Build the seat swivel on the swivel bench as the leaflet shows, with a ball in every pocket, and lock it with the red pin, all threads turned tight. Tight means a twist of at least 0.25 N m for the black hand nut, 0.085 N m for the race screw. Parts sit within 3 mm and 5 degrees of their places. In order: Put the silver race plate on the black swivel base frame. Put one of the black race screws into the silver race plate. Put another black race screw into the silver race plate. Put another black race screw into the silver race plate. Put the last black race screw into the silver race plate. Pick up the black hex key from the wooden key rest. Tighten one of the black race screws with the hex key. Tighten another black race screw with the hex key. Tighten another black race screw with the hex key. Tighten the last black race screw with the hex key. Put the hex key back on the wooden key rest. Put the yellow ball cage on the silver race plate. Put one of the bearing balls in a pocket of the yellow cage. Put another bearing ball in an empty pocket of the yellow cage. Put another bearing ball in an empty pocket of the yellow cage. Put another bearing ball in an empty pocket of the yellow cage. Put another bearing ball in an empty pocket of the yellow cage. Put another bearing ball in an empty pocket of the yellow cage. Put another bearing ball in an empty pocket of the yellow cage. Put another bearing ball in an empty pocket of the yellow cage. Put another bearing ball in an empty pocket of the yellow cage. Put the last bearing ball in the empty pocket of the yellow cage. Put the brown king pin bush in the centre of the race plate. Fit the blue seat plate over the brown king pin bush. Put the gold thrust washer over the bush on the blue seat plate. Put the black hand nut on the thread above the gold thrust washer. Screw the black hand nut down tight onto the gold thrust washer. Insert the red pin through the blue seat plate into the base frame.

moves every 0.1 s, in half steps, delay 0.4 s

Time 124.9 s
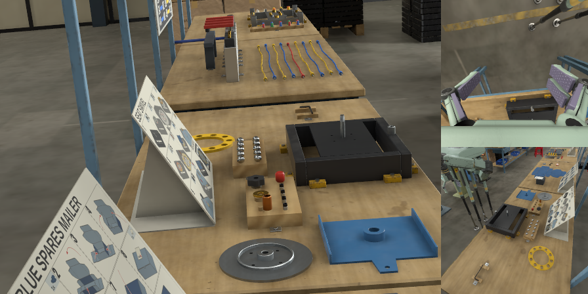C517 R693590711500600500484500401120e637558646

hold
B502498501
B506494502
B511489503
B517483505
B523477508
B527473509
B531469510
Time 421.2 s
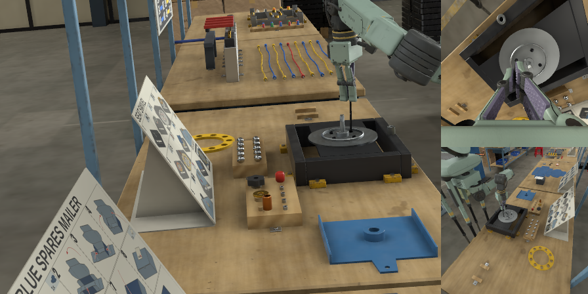C517 R577616704505600503442505419004e599578618

hold
hold
R500496500
R500492500500492500500
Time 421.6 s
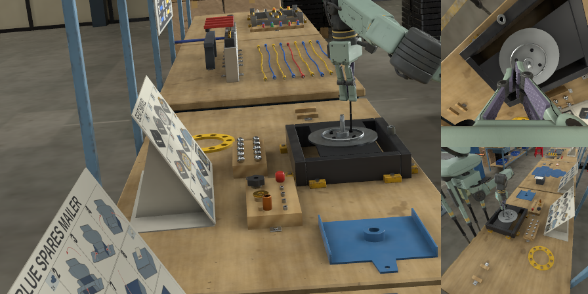C517 R577615704505600504443506418004e600577618

R500494500500452500500
R500498500500408500500e548444494
R500500500500388500500e545452495
R500500497500386500500e524484494
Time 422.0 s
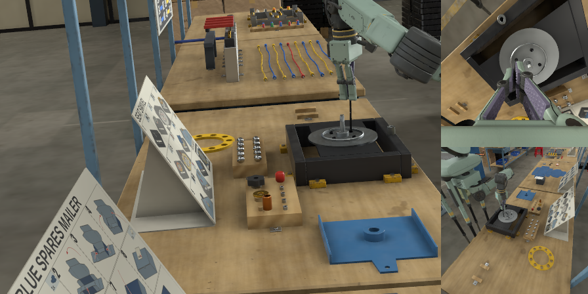C517 R577614704504600504449506414004e600576618

R499500499500386500500e511498494
R500500500500382500500e505498497
R500498500500384500500e506494500
R501500499500384500500e504494501
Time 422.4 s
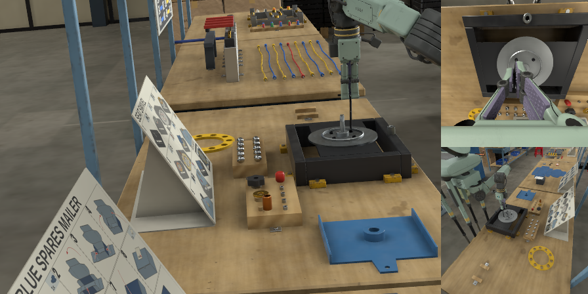C517 R577614703501600505518505402004e608568617

R501500499500386500500e500496503
R500500500500384500500e496494504
R500500500500382500500e492494506
R500500500500384500500e485500508
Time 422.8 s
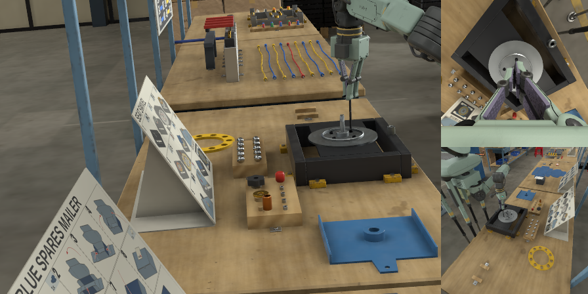C517 R577614703496600504587505451004e609567617

R500500500500384500500e484502509
R501500501500384500500e488496511
R503500500500384500500e491494510
R500500500500384500500e491494510
